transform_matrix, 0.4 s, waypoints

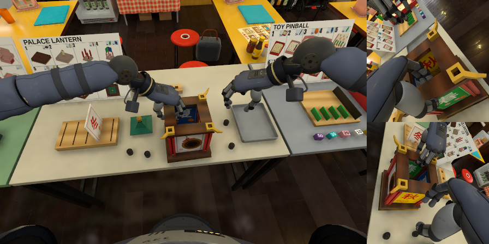R 468 -170 269, 0 0 -100, 37 93 0, 38, tips 15 20 124, 24 73 125, 6 73 125, -10 40 66, -21 39 59. L 478 46 201, 0 0 -100, -13 99 0, 33, tips 15 -23 124, 24 -71 125, 7 -72 126, -10 -42 56, -22 -42 51. Base. Head 0 56. Camera 122 0 694, 56 0 -83, 0 -100 0
right matrix: -0.928 0.374 -0.001 0.468 0.374 0.928 0.002 -0.170 0.002 0.002 -1.000 0.269; gripper: 0.038; thumb: 0.015 0.020 0.124; index: 0.024 0.073 0.125; middle: 0.006 0.073 0.125; ring: -0.010 0.040 0.066; little: -0.021 0.039 0.059
left matrix: -0.991 -0.134 -0.002 0.478 -0.134 0.991 0.003 0.046 0.002 0.003 -1.000 0.201; gripper: 0.033; thumb: 0.015 -0.023 0.124; index: 0.024 -0.071 0.125; middle: 0.007 -0.072 0.126; ring: -0.010 -0.042 0.056; little: -0.022 -0.042 0.051
base: 0.000 0.000 0.000
head: -0.002 0.978

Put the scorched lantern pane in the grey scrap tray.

right thumb: 0.015 0.019 0.124; index: 0.024 0.072 0.125; ring: -0.010 0.040 0.065
left matrix: -0.991 -0.134 -0.003 0.478 -0.134 0.991 0.000 0.046 0.002 0.000 -1.000 0.220; gripper: 0.019; thumb: 0.017 -0.051 0.115; index: 0.022 -0.058 0.122; middle: 0.006 -0.056 0.120; ring: -0.010 -0.043 0.056; little: -0.021 -0.042 0.051
